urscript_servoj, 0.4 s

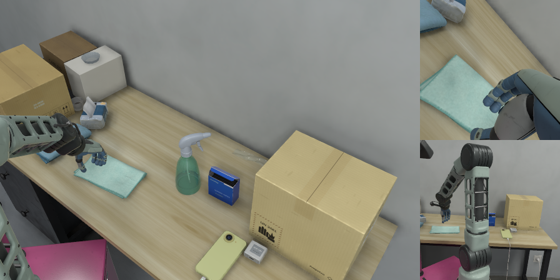R joints -77 -1 4 132 -32 27 56, 354 370 100, -9 -10 -99, 61 78 -13, 31, tips 13 17 105, 18 61 105, 3 61 105, -11 61 102, -23 63 92. Camera 618 -476 976, 9 72 -69, 99 -12 0
servoj([-1.3498, -0.0251, 0.0734, 2.3023, -0.5570, 0.4667, 0.9704])
rq_move(157)
set_thumb([0.013, 0.017, 0.105])
set_index([0.018, 0.061, 0.105])
set_middle([0.003, 0.061, 0.105])
set_ring([-0.011, 0.061, 0.102])
set_little([-0.023, 0.063, 0.092])

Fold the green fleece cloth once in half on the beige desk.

servoj([-1.3360, 0.0159, 0.0810, 2.3630, -0.8409, 0.3524, 1.2325])
rq_move(156)
set_thumb([0.013, 0.018, 0.105])
set_index([0.018, 0.062, 0.105])
set_middle([0.004, 0.061, 0.105])
set_little([-0.023, 0.062, 0.092])
